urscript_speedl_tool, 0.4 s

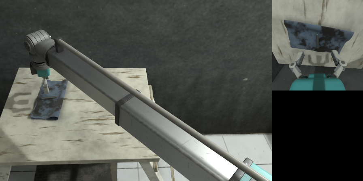R -295 733 809, 1 100 0, 23 0 -97, 70. Camera 1524, 4 67 74, 100 -6 0

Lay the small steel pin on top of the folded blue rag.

speedl(in_tool([0.000, -0.001, -0.098, 0.00, 0.00, 0.00]), a=5)
rq_move(1)
